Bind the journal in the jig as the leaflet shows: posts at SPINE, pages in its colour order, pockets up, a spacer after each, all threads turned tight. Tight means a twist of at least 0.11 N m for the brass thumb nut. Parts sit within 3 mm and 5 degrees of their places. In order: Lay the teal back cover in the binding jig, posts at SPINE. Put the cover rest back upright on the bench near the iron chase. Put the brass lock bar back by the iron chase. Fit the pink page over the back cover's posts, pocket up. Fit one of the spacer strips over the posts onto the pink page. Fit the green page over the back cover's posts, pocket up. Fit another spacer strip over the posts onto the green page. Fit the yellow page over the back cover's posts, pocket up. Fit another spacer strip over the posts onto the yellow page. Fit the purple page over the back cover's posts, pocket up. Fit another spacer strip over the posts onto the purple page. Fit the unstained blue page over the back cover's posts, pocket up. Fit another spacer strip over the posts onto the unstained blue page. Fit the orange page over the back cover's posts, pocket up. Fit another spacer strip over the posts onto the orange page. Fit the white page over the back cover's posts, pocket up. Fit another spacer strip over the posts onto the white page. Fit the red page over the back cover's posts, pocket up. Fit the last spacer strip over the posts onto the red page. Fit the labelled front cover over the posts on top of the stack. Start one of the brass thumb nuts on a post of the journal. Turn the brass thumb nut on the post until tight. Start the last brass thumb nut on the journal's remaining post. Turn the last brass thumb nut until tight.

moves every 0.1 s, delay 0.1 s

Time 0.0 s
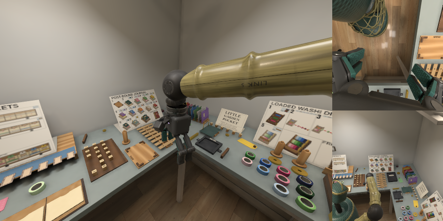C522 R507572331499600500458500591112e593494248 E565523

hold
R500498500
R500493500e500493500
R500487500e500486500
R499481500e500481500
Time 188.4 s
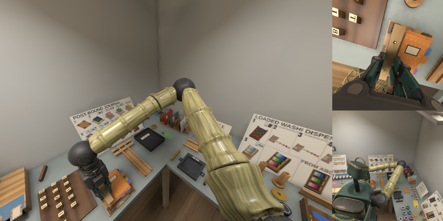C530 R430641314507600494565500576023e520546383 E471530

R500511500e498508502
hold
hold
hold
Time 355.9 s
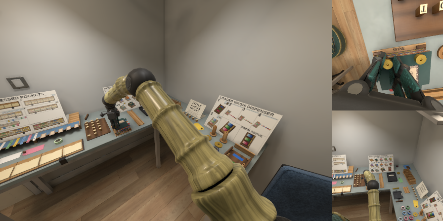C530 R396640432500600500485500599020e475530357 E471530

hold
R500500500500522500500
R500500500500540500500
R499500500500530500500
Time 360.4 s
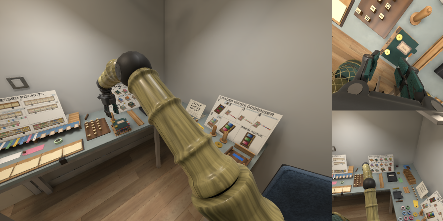C530 R396610432500600500553500585050e473516347 E471530

hold
hold
hold
hold
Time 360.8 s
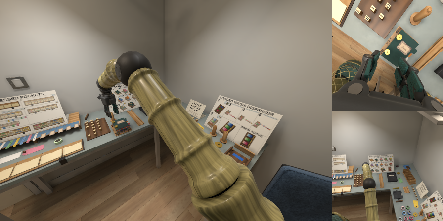C530 R396610432500600500553500585050e473516347 E471530

done
